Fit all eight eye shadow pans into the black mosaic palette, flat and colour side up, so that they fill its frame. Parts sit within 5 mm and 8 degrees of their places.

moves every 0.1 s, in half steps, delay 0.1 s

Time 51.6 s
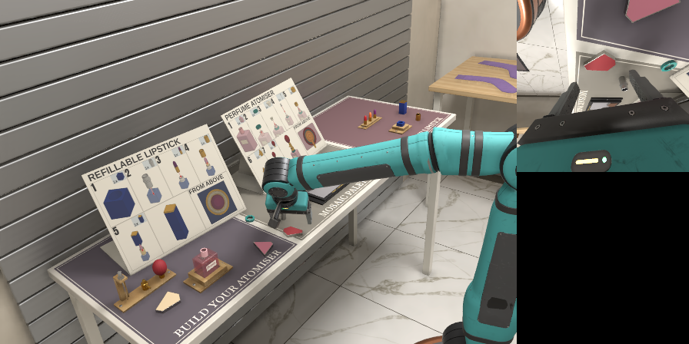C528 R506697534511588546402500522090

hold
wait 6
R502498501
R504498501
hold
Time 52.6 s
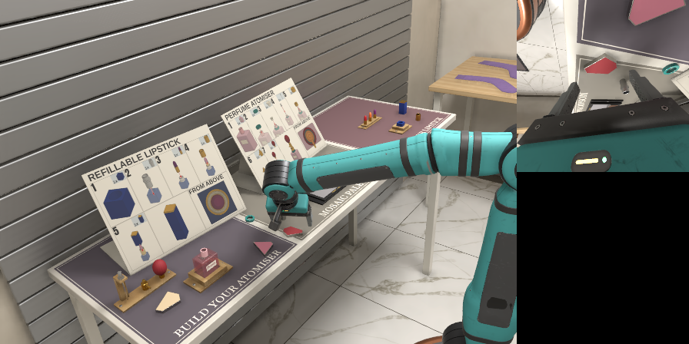C528 R507697534511588546402500522090

hold
hold
R501502503500498500485
R501510504499496502500
R502518505499494502500
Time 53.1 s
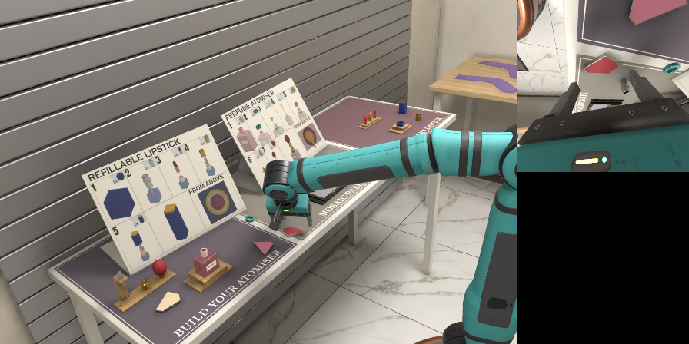C528 R507698534510588546402500521075

R501522503
R502522501
R500518500500498500500
R503510499
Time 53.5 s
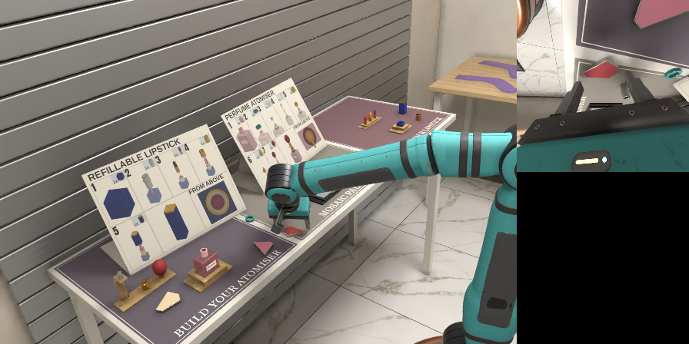C528 R507702535509588546402500519075

R503502499
hold
hold
R500498500500500500478
hold
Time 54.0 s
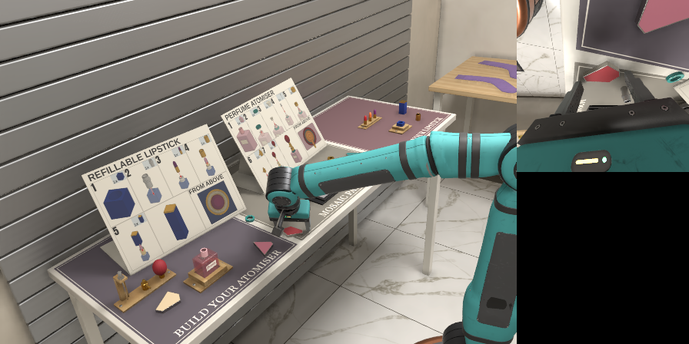C528 R507703535508588546402500518075

hold
R503498499
hold
R503498499500500500494
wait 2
